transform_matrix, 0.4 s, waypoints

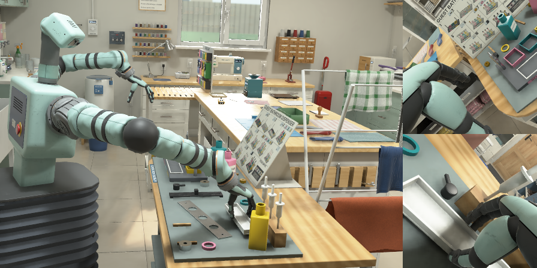R 484 -518 44, 0 0 -100, 95 -32 0, 38, tips 13 13 105, 20 64 105, 5 64 105. L 500 261 274, 0 0 -100, -94 35 0, 81, tips 13 10 103, 18 -89 104, 3 -90 105. Base. Camera -365 -1582 631, 53 82 -24, 84 -53 5
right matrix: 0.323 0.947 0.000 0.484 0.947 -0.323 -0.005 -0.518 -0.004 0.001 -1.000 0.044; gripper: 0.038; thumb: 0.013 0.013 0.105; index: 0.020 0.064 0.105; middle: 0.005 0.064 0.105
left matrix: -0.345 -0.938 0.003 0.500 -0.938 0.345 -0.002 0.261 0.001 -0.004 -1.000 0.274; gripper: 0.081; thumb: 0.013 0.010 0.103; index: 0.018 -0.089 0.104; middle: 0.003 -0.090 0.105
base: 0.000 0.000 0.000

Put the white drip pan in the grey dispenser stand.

right matrix: 0.323 0.946 -0.001 0.485 0.946 -0.323 -0.004 -0.511 -0.004 0.000 -1.000 0.102; gripper: 0.023; thumb: 0.016 0.044 0.096; index: 0.019 0.048 0.102; middle: 0.005 0.047 0.100
left matrix: -0.345 -0.938 0.004 0.500 -0.938 0.345 -0.003 0.261 0.001 -0.004 -1.000 0.274
